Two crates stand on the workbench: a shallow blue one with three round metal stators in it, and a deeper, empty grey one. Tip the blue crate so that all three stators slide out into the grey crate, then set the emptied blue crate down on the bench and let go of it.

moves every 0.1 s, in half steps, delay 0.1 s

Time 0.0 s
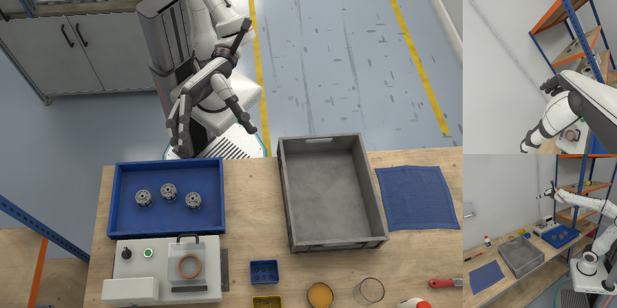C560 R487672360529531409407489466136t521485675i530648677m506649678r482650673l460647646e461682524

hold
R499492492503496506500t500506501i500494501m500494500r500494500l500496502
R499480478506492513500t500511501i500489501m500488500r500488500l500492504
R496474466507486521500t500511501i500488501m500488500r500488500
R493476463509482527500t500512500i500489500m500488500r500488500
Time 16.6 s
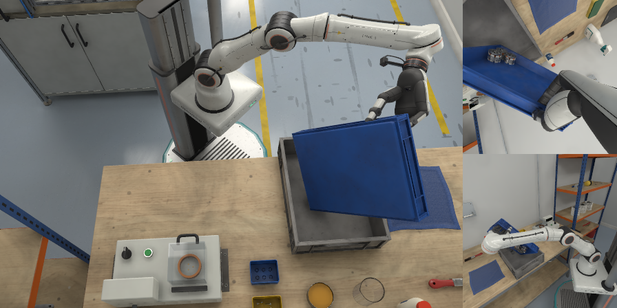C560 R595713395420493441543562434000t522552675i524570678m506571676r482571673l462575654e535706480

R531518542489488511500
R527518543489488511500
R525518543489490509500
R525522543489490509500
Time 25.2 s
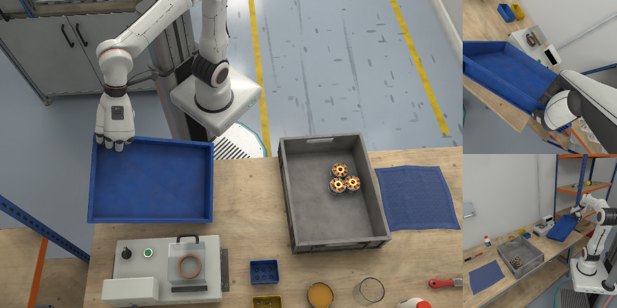C560 R405755408474596508513512402000t523552674i524571678m506571676r482570672l461575654e483679508

R500604514477500479500t503530488r501498499
R499604508477498481500
R499604506479498480500
R500596502480500482500
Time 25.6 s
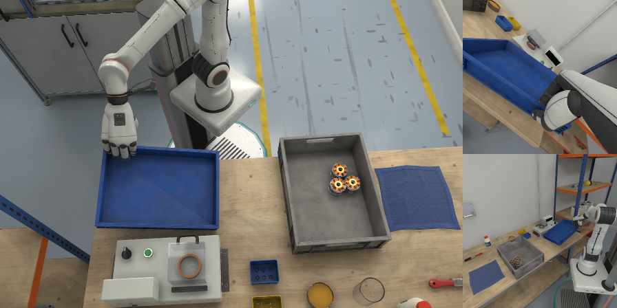C560 R405779410490599492514493401000t523552675i524571678m506571676r482569672l461575654e477677500

R502584500482500484500
R502570500486498488500
R502552500489498491500
R502538500491500495500
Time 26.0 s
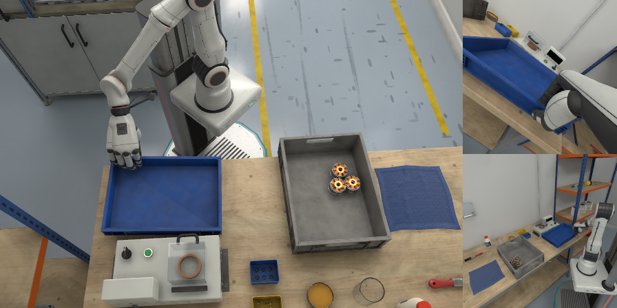C560 R405797409502598480513480403000t523552675i524571678m506571676r483569672l461575654e464678492

R504520500
R504506500498500500500
R502498500498500500500
hold
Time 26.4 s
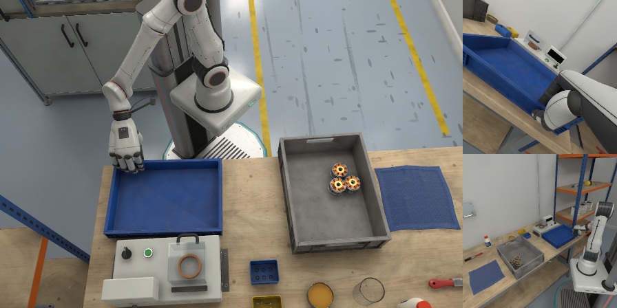C560 R406801409505597477513477404000t523552675i524571678m506571676r483569672l461575654e461678491

R502496500
R502496500500500504500
R502498500500500502500t501523492i504481493m501495498r500499500
R502500502t500508498i502494498m500498499r500499500
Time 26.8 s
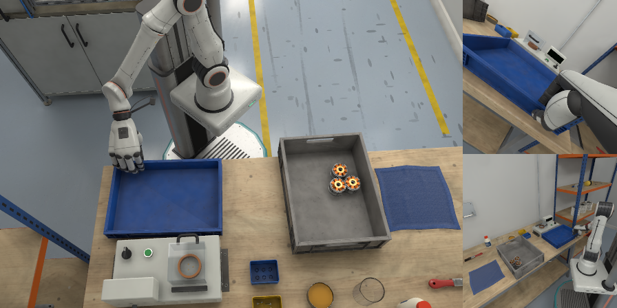C560 R406801409504597478513477403000t524552675i524571678m506571676r483569672l461575654e461678491

R502502502t499499500i498500500m500501500r500501500
R502500504i495501500m500502500r500502500l500502500
Rt499499499i498502500m500502500r500503500l500503500
Rt499498500i499502500m500502500r500503500l500503500
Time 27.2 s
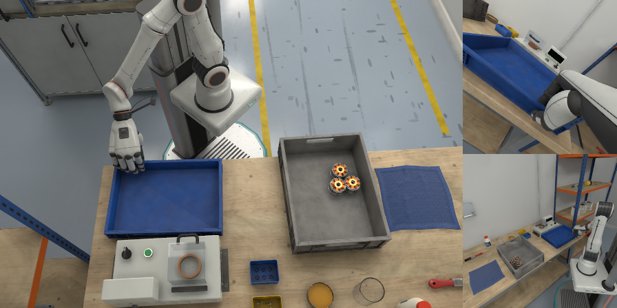C560 R406802409504597477513477404002t524550675i524574679m506572677r482571672l461576654e461678491

R500496504t499494500i500508499m500509500r500509500l500509500
R500482504t498487501i501519499m500518502r500514500l500512500
R502464504t498483501i504521497m500520501r500519501l500518501
R503444506t499482501i503520500m500513500r500521500l500514501
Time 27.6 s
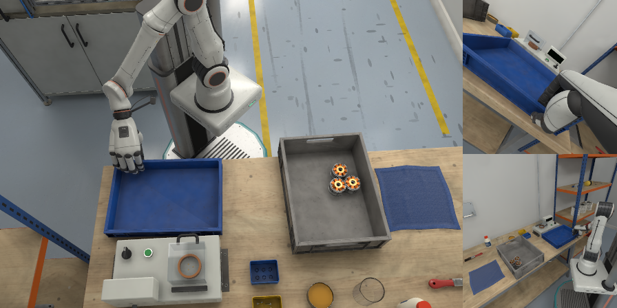C560 R406799410504597477513477404024t522540676i525585677m506586677r482583672l461587654e464678492

R501430508t500483501i504518501m500517500l500516501
R501424512t500484500i502517501m500519500r500515500l500517500
R500422514t500491500r500514500l499515499
R500424516t500497500i501506500m500507500r500511500
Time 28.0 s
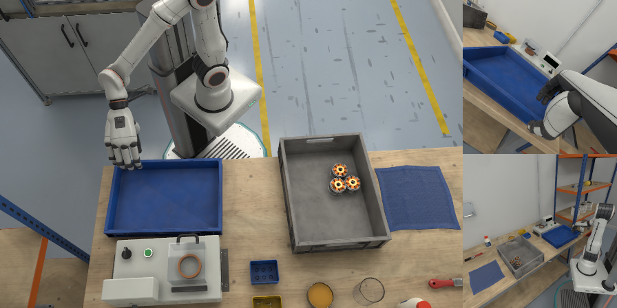C560 R406784412504597477513477404069t522519677i529609678m506609677r482605673l461610656e475677498

R500430518t500502500l500504500
R500444516t500504500
R501462512
R500482504
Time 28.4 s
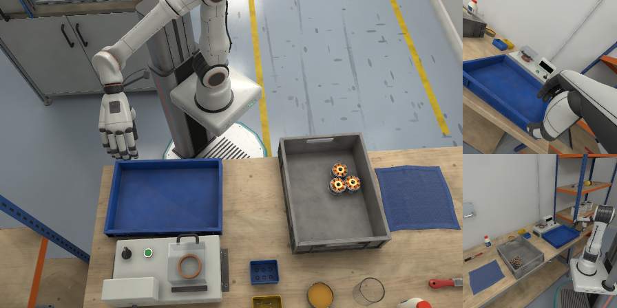C560 R406771416503597477513477404071t522520676i530612678m506612677r482613672l461616655e481678501

R500494500
hold
hold
hold
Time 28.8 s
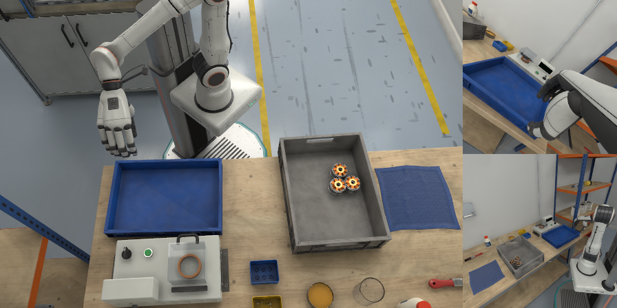C560 R406769416504597477513477404070t522521676i530612678m506612677r482613672l461616655e481678501

hold
R506500499
hold
hold
R502500500
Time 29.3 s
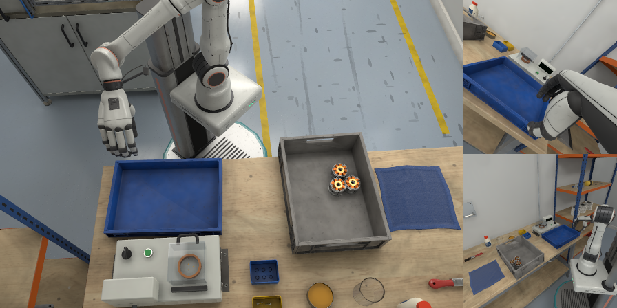C560 R406769416504597477513477404070t522521676i530612678m506612677r482613672l461616655e482678501

hold
hold
hold
hold
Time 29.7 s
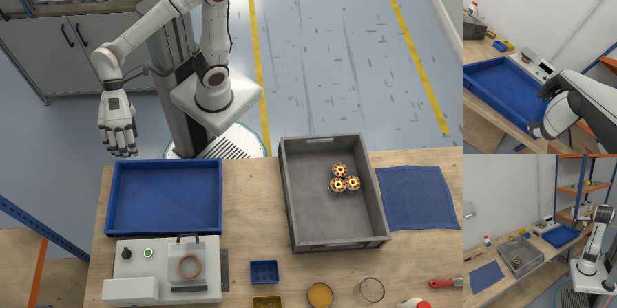C560 R406769416504597477513477404070t522521676i530612678m506612677r482613672l461616655e482678501

hold
hold
hold
hold
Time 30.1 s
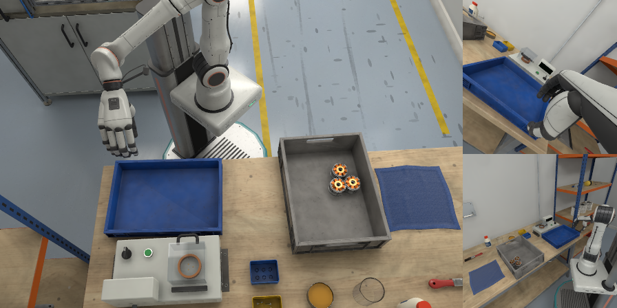C560 R406769416504597477513477404070t522521676i530612678m506612677r482613672l461616655e482678501

done
